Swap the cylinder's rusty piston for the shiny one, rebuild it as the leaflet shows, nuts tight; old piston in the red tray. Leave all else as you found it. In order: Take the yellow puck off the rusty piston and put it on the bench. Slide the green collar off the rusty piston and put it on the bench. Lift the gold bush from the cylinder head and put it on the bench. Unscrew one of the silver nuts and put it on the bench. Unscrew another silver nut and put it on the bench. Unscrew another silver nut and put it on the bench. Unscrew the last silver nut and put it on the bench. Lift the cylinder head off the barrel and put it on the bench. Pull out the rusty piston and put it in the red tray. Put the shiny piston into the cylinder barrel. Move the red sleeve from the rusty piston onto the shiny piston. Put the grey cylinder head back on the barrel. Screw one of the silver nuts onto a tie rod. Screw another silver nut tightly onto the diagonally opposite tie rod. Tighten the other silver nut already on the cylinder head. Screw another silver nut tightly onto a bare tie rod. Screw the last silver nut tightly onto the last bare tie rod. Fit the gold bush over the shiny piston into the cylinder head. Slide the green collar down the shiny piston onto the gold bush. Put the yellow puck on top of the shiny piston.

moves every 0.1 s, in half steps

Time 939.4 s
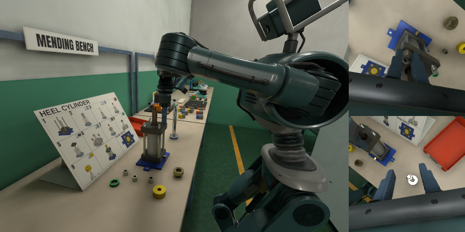C517 R502530482445577467448500586045e597507535 L490562427500600500510500400017e500496354

L501500502502406499500
L501500502501388502500
L501500502501388502500e505482502
L501500502501388502500
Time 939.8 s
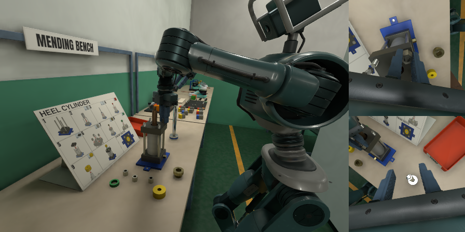C517 R502530482445577467448500586045e597507535 L490562427500600500573500432017e501494354

L501500502501388502500
L501500502501388502500
L501502502499388503500e508478508
L501502502499388503500
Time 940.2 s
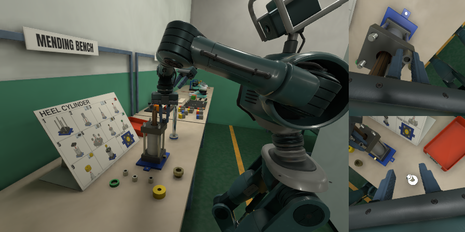C517 R502530482445577467448500586045e597507535 L490562427501600500598499518017e502490355

L500502500499388503500
L500502500499386503500
L500502500499388503500e511474515
L500502500499388503500
